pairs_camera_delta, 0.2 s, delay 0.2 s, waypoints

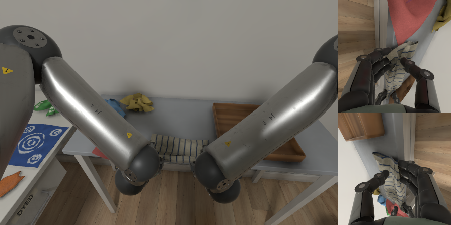R 121 174 607, 0 5 100, -12 99 -5, 25, tips 0 -22 145, 23 16 147, 0 21 146, -23 18 147. L -58 166 617, 13 6 99, 0 -100 6, 19, tips 0 22 145, 23 -16 147, 0 -15 147, -23 -15 147. Base. Camera 550, 0 -76 -65

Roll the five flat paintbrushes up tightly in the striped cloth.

R: position x=+0 y=+6 z=+0 rotation rx=-0.3 ry=+0.2 rz=-0.2 grip=-14 thumb thumb_x=+0 thumb_y=+8 thumb_z=+0 index index_x=+0 index_y=-9 index_z=+0 middle middle_x=+0 middle_y=-7 middle_z=+0 ring ring_x=+0 ring_y=-8 ring_z=+0 | L: position x=+0 y=+6 z=+0 rotation rx=-0.1 ry=-0.2 rz=+0.2 grip=-16 thumb thumb_x=+0 thumb_y=-8 thumb_z=+0 index index_x=+0 index_y=+9 index_z=-1 middle middle_x=+0 middle_y=+9 middle_z=-1 ring ring_x=+0 ring_y=+9 ring_z=-1 | base forward=+0 left=+0 turn_left=+0.0
